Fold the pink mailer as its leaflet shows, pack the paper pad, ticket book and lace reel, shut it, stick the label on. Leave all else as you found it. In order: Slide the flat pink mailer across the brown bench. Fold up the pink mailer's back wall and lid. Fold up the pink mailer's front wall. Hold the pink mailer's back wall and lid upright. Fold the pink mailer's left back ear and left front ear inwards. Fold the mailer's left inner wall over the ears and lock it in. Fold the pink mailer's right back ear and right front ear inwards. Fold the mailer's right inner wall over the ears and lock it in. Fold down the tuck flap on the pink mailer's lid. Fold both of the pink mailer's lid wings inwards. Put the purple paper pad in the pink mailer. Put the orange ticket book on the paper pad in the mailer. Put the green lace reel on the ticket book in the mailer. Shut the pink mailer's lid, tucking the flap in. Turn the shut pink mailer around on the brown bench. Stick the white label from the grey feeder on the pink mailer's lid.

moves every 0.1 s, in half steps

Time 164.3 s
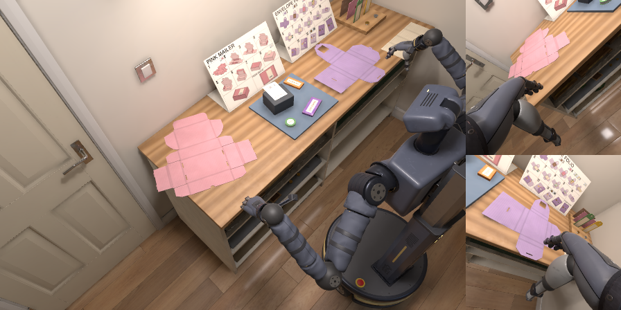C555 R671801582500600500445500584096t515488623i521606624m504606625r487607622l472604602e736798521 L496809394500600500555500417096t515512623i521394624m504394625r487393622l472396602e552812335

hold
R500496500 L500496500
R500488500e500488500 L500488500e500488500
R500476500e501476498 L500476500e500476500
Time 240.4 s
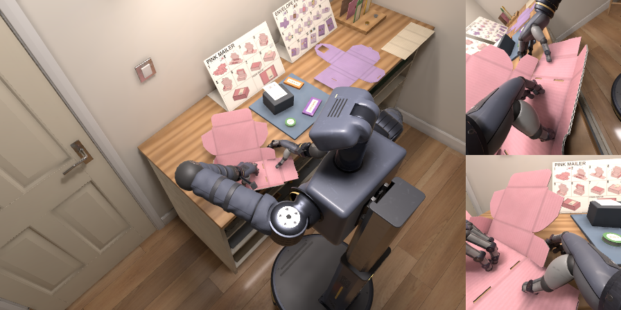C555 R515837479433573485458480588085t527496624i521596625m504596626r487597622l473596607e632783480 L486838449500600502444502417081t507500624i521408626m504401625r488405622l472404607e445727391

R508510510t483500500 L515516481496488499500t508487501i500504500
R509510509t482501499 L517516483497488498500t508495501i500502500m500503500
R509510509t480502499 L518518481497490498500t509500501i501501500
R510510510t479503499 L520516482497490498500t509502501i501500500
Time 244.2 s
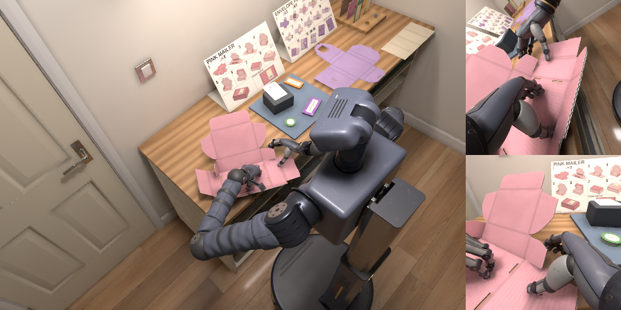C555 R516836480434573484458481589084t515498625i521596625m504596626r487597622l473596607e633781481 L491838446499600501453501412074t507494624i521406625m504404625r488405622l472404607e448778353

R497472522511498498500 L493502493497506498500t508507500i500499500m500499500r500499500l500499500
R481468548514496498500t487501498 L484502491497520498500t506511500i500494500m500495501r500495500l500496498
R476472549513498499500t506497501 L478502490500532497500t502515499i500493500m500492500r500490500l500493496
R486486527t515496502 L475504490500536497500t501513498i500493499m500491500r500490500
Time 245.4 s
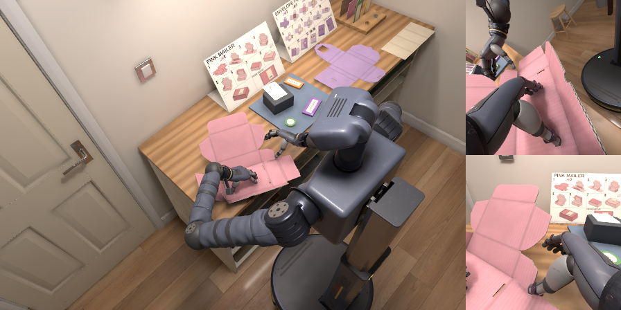C555 R513829488435575489457475586084t515497624i521596625m504596626r487597622l473596607e631778484 L479838441502600500408501461096t515513623i521394624m503391625r488393622l472395602e445771360

L490514476499524502500m501504501
L497512473498512503500m502506501
L508512471496500502500m503507502
L518512474496490502500
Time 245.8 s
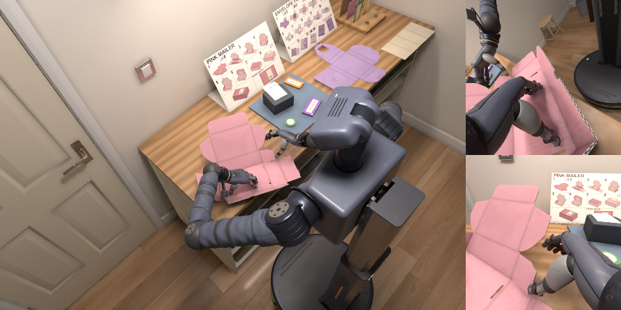C555 R513829488435575489457475586084t515497624i521596625m504596626r487597622l473596607e631778484 L478839437502600500405502470096t514513623i521394624m502391624r488393622l472395602e445771358

L526512477496484502500m503507502
L529512479496482502500t502499500m503506502
L530512482496482502500
L530512482495482504500e498498482
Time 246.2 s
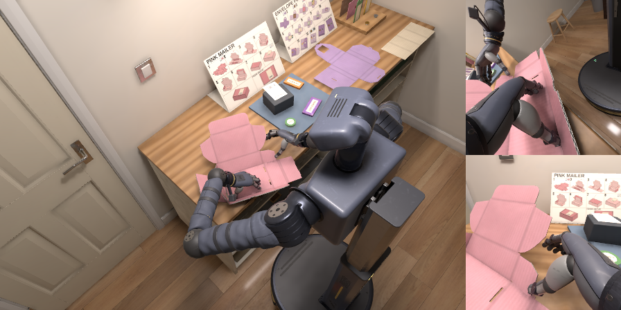C555 R513829488435575489457475586084t515497624i521596625m504596626r487597622l473596607e631778484 L483838434503600501409503458096t514513622i521394624m504398625r488393622l472395602e444771352

L530514482495482504500m503499501e497498483
L531514483495482504500t502499501m503497501
L531514483495482504500m503496501
L532514486495482504500m502494501
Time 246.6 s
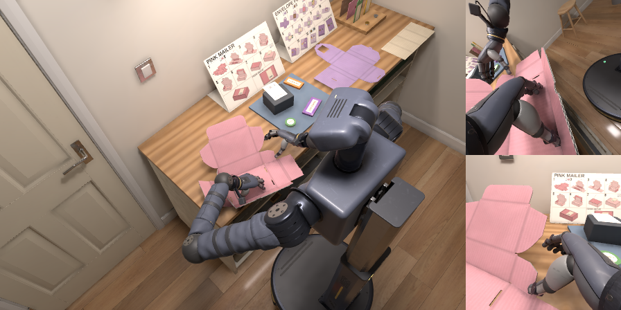C555 R513829488435575489457475586084t515497624i521596625m504596626r487597622l473596607e631778484 L489838432502600501416502446096t514513623i521394624m505400625r488393622l472395602e444771348

L532514486496482502500t503498500m501493501
L532514486496482502500m501492501
L532514486493482503500m501491500
L532514488494482501500m500491500
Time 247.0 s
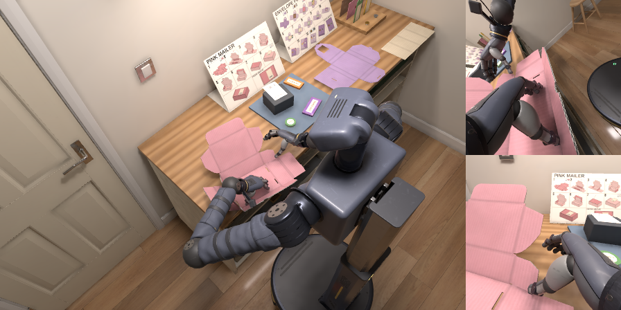C555 R513829488435575489457475586084t515497624i521596625m504596626r487597622l473596607e631778484 L494838430502600501424502435096t514511623i521394624m505397626r488393622l472395602e445772345

L530514489494482501500t504499500m500491499
L528512491496482502500
L518506498496484502500t503499500
L500504510m499499500r500501500
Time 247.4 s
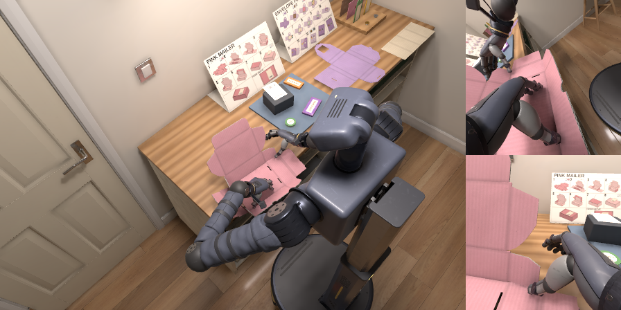C555 R513829488435575489457475586084t515497624i521596625m504596626r487597622l473596607e631778484 L500839428501600500432501427096t517510623i521394624m506389625r488392621l472395602e446775342

L480504522497494500500t502498500m498500500
L460502533497488500500t500500501m497502500r498501500e493490517
L446502538497482500500t497502500m497504501
L444502539498480503500t497503500m496507502
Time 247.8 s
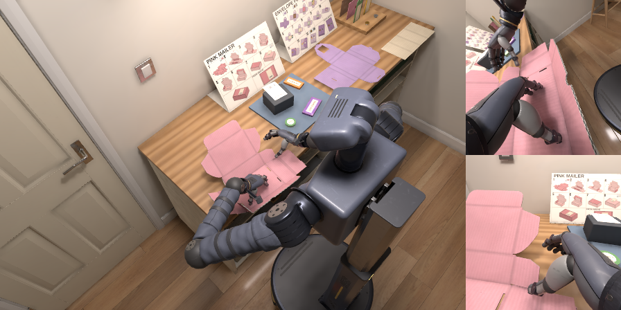C555 R513829488435575489457475586084t515497624i521596625m504596626r487597622l473596607e631778484 L493838434502600500437501422096t518510623i521394624m506387624r487393621l472395602e445773345

L456502528498484503500t497502500m497507502
L476502513m496507502
Lm496508502
Lm497508502
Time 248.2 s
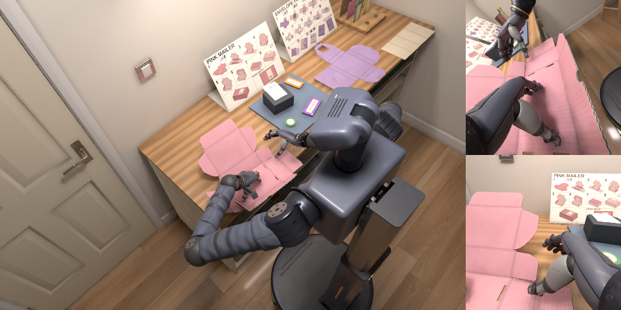C555 R513829488435575489457475586084t515497624i521596625m504596626r487597622l473596607e631778484 L488838437501600500442501419096t515512623i521394624m503391625r487394621l472395602e445773346

hold
L503504492497506500500m499508501
L512502479499518502500
L522500469498528503500m501507501
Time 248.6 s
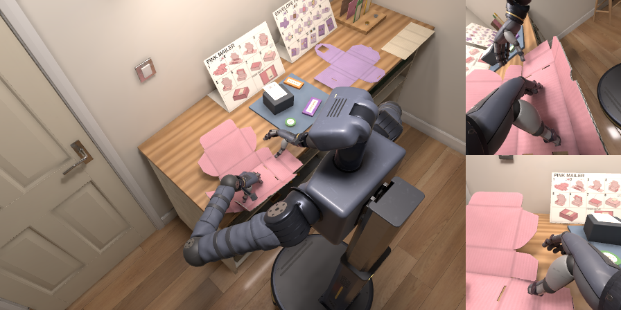C555 R513829488435575489457475586084t515497624i521596625m504596626r487597622l473596607e631778484 L489838435501600500435501424096t515512623i521394624m501396625r487394621l472395602e445772346

L525498464498532503500
L526498467499526502500m502503501
L519500472m502501500
L517502480m503499500
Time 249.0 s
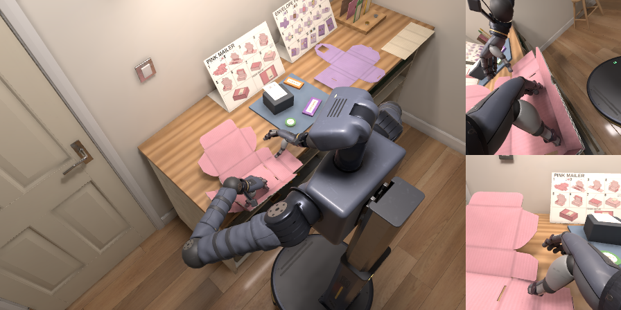C555 R513829488435575489457475586084t515497624i521596625m504596626r487597622l473596607e631778484 L494838429500600500425500434096t515512623i521394624m503399626r487394621l472395602e444771344

L516504487498494499500m502498500
L516502491498490499500m502497500
L513502495499488502500m501497500
L514502498499488502500m501496499
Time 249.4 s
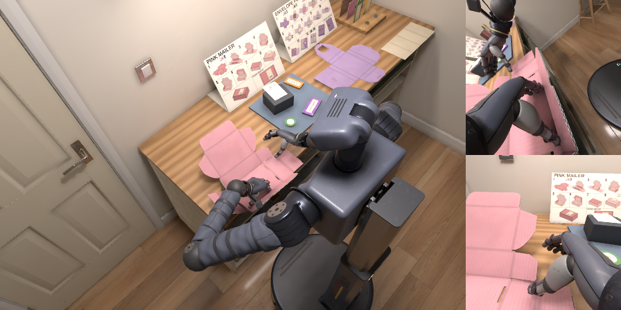C555 R513829488435575489457475586084t515497624i521596625m504596626r487597622l473596607e631778484 L497838427500600500430499429096t514512623i521394624m505396626r487394621l472395602e445772342

L514502498500488500500t501500500
L506500502500492500500m500497499
L494496513m500498500
L478494524500494500500m499499500
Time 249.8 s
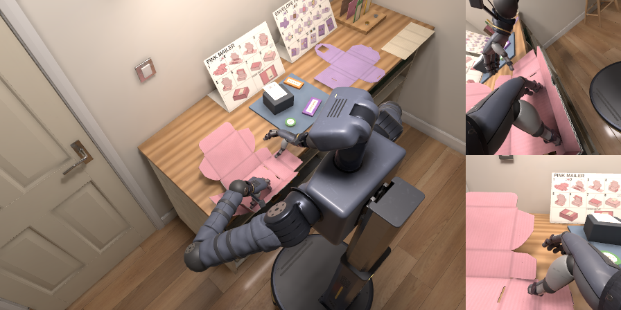C555 R513829488435575489457475586084t515497624i521596625m504596626r487597622l473596607e631778484 L497837429500600499433499426096t515512623i521394624m505393625r487394621l472395602e446773342

L462494530500486500500m499500500
L451496532500480500500m499501500
L449498531500480500500
L461498524500484500500
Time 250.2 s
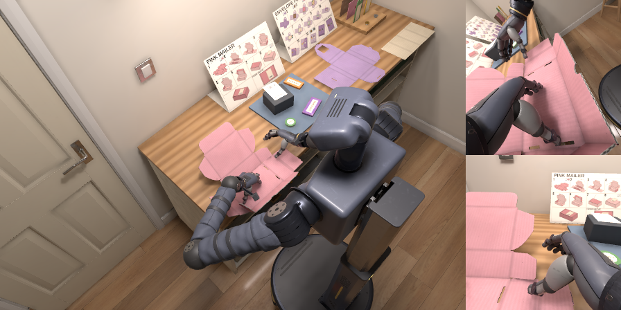C555 R513829488435575489457475586084t515497624i521596625m504596626r487597622l473596607e631778484 L487837435500600499444499417096t515512623i521394624m504393625r487394621l472395602e445772344

L482498512
hold
R500500500
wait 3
L501500498
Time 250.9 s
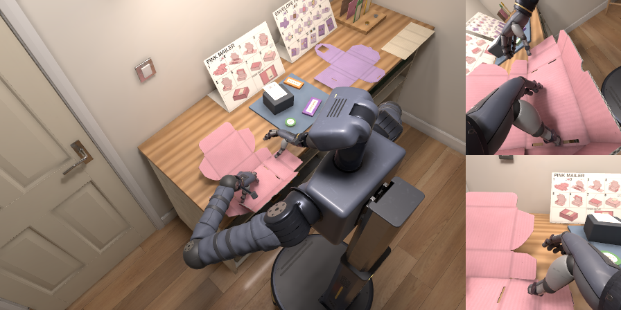C555 R513829488435575489457475586084t515497624i521596625m504596626r487597622l473596607e631778484 L486836436500600499445499416096t515512623i521394624m504393625r487394621l472395602e445772344

hold
hold
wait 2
Le517524490
Le531546483
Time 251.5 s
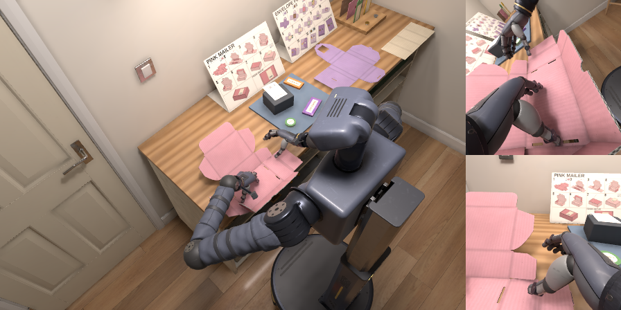C555 R513829488435575489457475586084t515497624i521596625m504596626r487597622l473596607e631778484 L486836436500600499445499416096t515512623i521394624m504393625r487394621l472395602e446774343

Le537552482
Le539550486
Le542550488
L500500500e546550490
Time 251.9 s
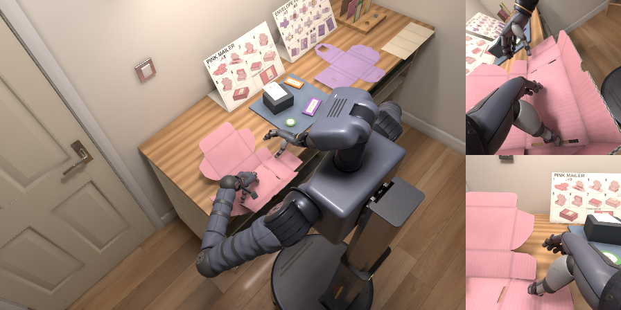C555 R513829488435575489457475586084t515497624i521596625m504596626r487597622l473596607e631778484 L486836436500600499445499416096t515512623i521394624m504393625r487394621l472395602e455785340

Le551550494
Le554548496
Le559548500
Le550538501
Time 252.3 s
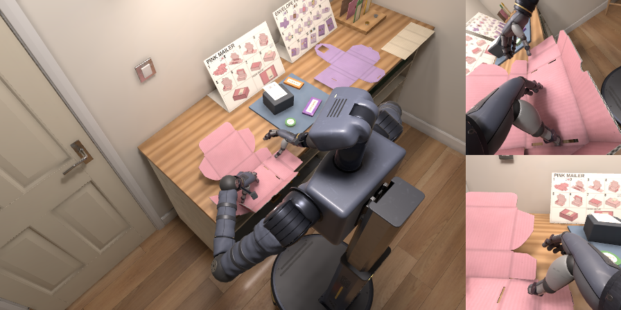C555 R513829488435575489457475586084t515497624i521596625m504596626r487597622l473596607e631778484 L486836436500600499445500416096t515512623i521394624m504393625r487394621l472395602e466795339

L500500500
hold
hold
R463516479494504501500e463528496 L506502509502508501500
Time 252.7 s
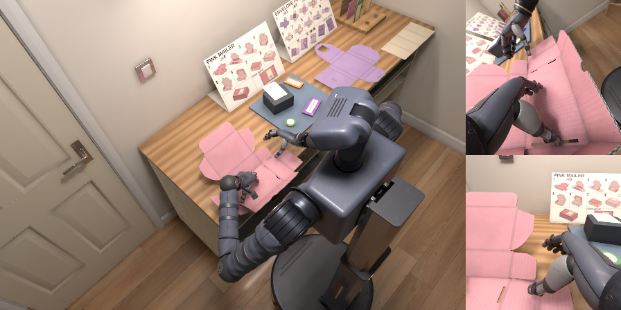C555 R513829488435575489457475586084t515497624i521596625m504596626r487597622l473596607e631778484 L486836436500600499445499416096t515512623i521394624m504393625r487394621l472395602e469798339

R428528457492508501500e428558484 L513506519502516501500
R413524439494506501500e416566473 L509516516
R425514433e427554471 L501522506500504500500
R464506443 L501518498
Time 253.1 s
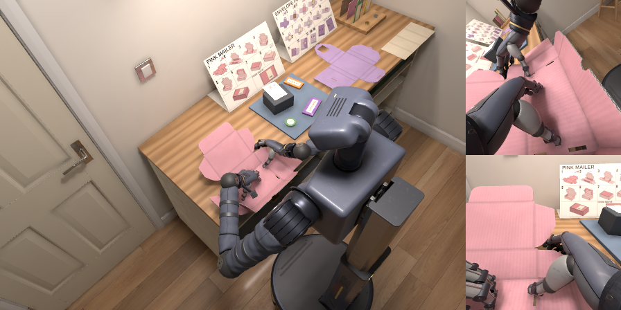C555 R497834477434574489460478589084t515497624i520597625m504596625r487597622l473596607e616790480 L487838439500600501439501421096t515512623i521394624m503394624r487394621l472395602e469798343

R501500460
R521500470
R525504471 Lm502498502
R525506468i500495501
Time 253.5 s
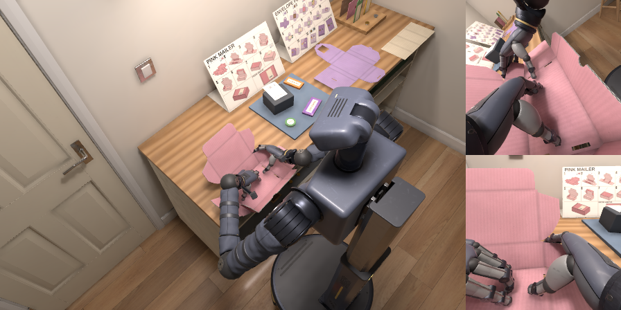C555 R499834470433574489461477589087t515497624i522602624m504596625r488597622l472596606e617793477 L487838439500600502440502420096t515512623i521394624m503396624r487394621l472395602e470798342

R525510468i499492502l500502499 Lm502497502
R515516481i499492502 Lm502496501
R507522493 Lm503496501
R502526497i500494501l500501500e498502499
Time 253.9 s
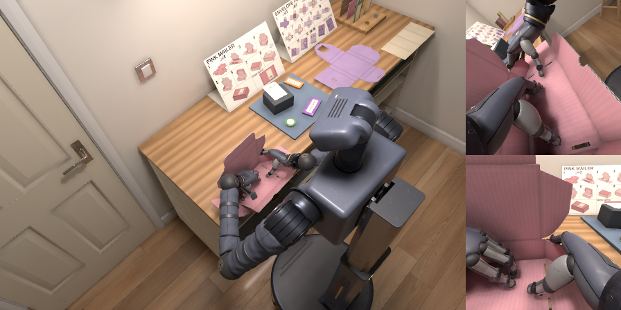C555 R502835466433574489460478589084t517498624i521596626m504596625r488597622l473597606e620794474 L487838439500600503440502420096t515512623i521394624m503395626r487394621l472395602e470798342

R501532498
R501530498t494499500
Rt490498500 Lm503497500
Ri499498500
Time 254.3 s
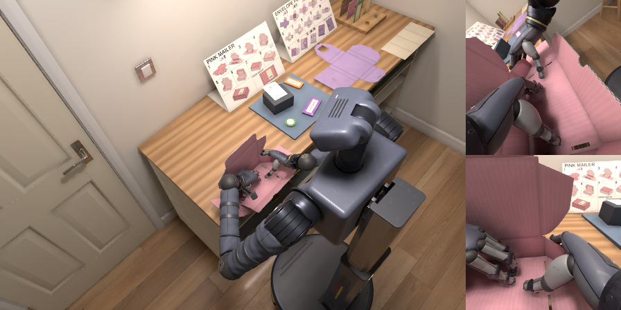C555 R502837466433573487460479589081t526499625i521594626m504596625r488597622l473597606e619793475 L487838439500600503440502420096t515512623i521394624m504394626r487394621l472395602e470798342

Rt486497499i499499500 Lm503497500
R500520500504500498500t484496499
R498520499504496498500t483496498i500501500
R497520500504490498500t481496498 L502512497
